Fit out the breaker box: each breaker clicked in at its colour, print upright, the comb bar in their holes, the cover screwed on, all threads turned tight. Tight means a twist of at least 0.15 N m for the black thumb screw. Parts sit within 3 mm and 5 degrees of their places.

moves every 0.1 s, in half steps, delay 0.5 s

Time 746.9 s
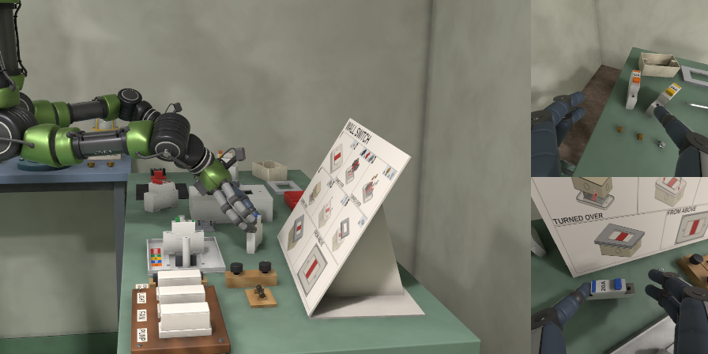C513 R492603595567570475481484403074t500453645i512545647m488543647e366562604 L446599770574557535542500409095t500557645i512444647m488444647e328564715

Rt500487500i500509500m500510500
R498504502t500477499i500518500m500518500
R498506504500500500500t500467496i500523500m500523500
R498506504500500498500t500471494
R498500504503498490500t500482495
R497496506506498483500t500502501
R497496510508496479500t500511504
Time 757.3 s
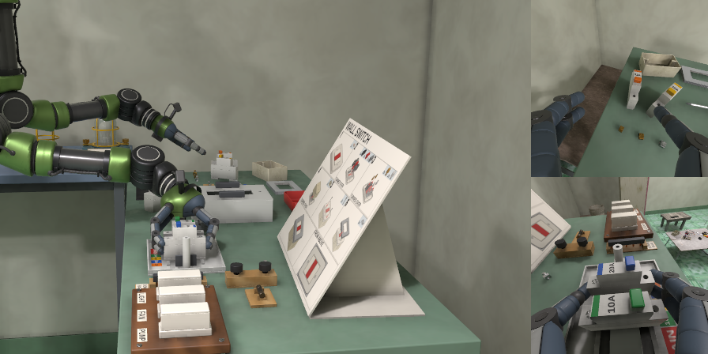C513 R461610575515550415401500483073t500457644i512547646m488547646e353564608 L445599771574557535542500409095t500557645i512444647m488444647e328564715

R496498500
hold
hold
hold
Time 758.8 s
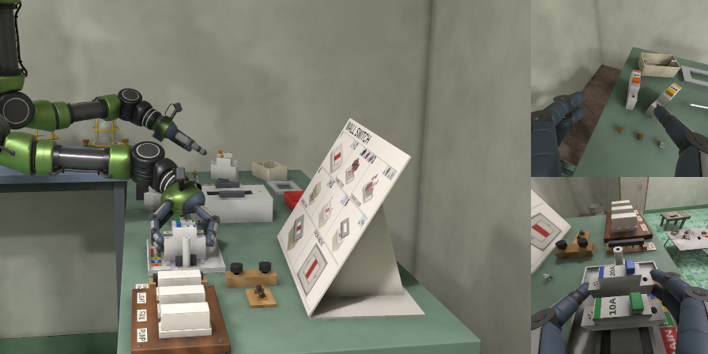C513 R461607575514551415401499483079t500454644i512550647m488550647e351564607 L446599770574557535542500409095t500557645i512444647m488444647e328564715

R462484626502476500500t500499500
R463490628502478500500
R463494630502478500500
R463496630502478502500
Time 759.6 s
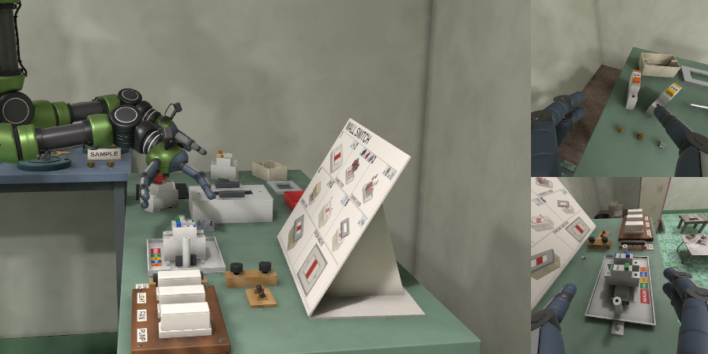C513 R453592603532553421407500462120t500431645i512568647m488568647e340564603 L446599770574557535543500409095t500557645i512444647m488444647e328564715

R463502630502480500500
R463504630502478502500
R463506630502478502500
R463506630504478502500
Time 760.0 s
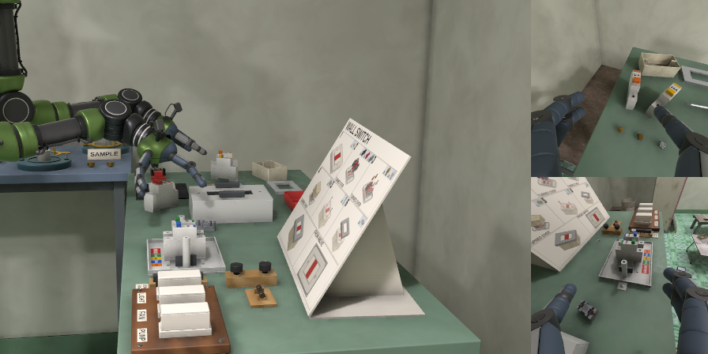C513 R447591625541553426413499451120t500431645i512568647m488568647e342564602 L446599770574557535543500409095t500557645i512444647m488444647e328564715

R462510626504476502500
R465512616504476502500
R473516589502476502500
R482514558502482502500
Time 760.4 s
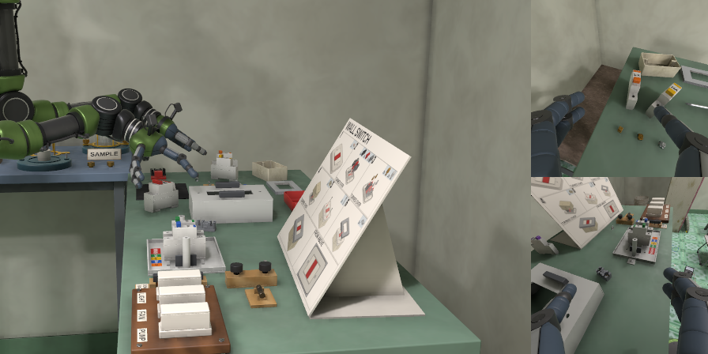C513 R441592646550554432419500441120t500431645i512568647m488568647e347564606 L446599770574557535543500409095t500557645i512444647m488444647e328564715

R489512529502488500500
hold
hold
hold
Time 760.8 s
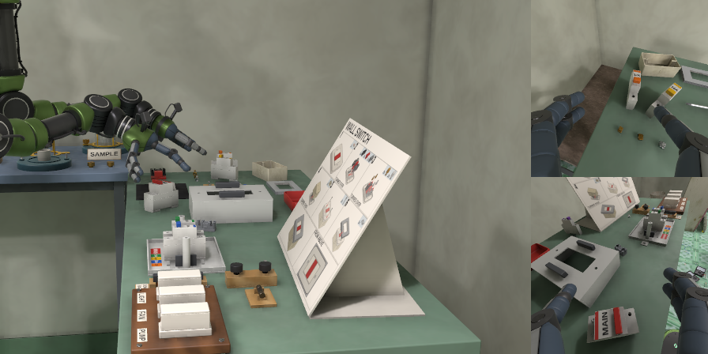C513 R435594667558555440428500431120t500431645i512568647m488568647e350564612 L446599770574557535543500409095t500557645i512444647m488444647e328564715

hold
hold
hold
R500498496
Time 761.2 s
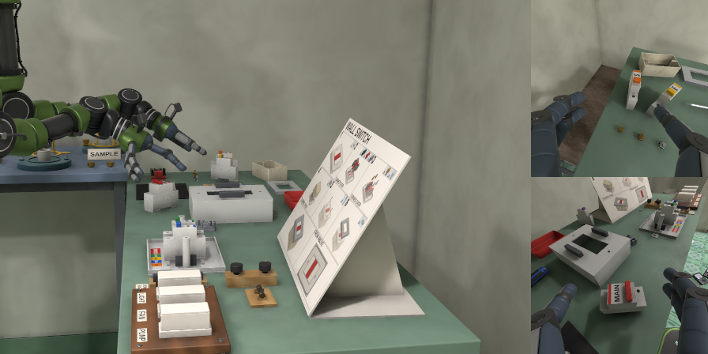C513 R434595673562555444433500426120t500431645i512568647m488568647e350564613 L446599770574557535542500409095t500557645i512444647m488444647e328564715

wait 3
R500512498t500504500i500497500m500497500
R500528498500500502500t500505500i500496500m500496500
R500544498t500505500m500496500
R500556498t500505500i500496500m500496500
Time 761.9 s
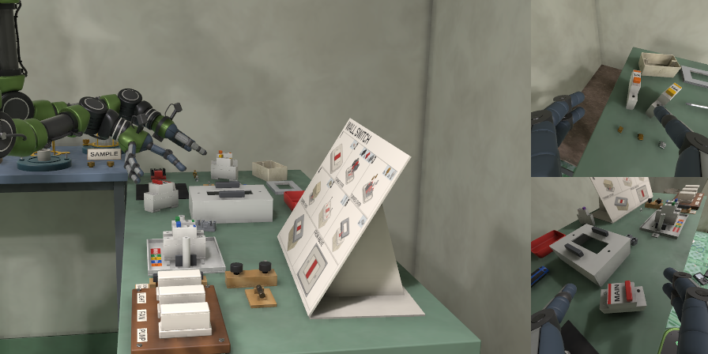C513 R434595673562556444433501426120t500431645i512568647m488568647e350564613 L446599770574557535542500409095t500557645i512444647m488444647e328564715

R500560496t500505500i500496500m500496500
R500560498t500505500
R498548498t500505500i500496500m500496500
R498534498t500505500
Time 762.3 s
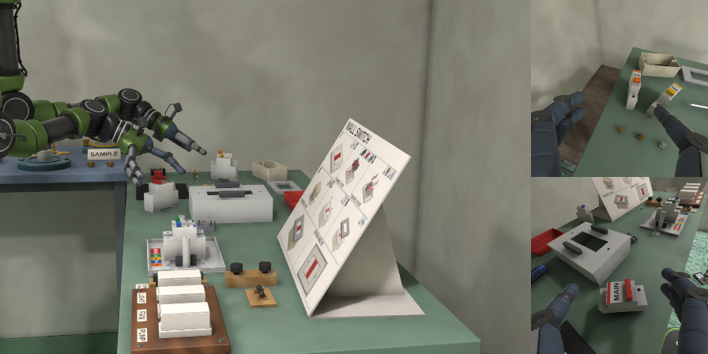C513 R434599673561556444433500426111t500435645i512564647m488564647e350564613 L446599770574557535542500409095t500557645i512444647m488444647e328564715

R498520498t500505500i500496500m500496500
Rt500505500i500496500m500496500
Rt500505500m500496500
Rt500505500i500496500m500496500
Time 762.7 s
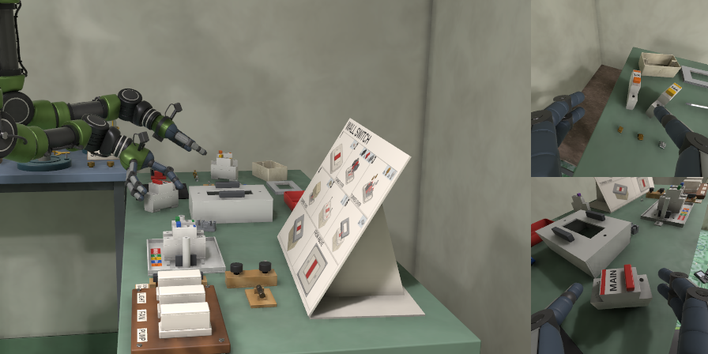C513 R434609672561556444433500426101t500442646i512560647m488560647e351564614 L446599770574557535542500409095t500557645i512444647m488444647e328564715

Rt500505500i500496500m500496500
Rt500505500i500496500m500496500
Rt500505500i500496500m500496500
Rt500505500i500496500m500496500
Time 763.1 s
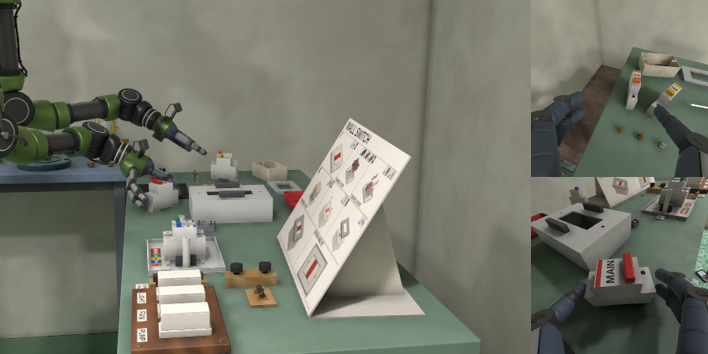C513 R434611672561556444433500426088t500449645i512555647m488554647e351564614 L446599770574557535542500409095t500557645i512444647m488444647e328564715

Rt500499500i500496500m500496500
Rt500498500i500496500m500501500
Rt500509500i500495500m500495500
Rt500528496i500482499m500481499
Rt500542488i500469496m500468496
Rt500543485i500464494m500464494
Rt500544484i500461492m500462492
Rt500543485m500461492
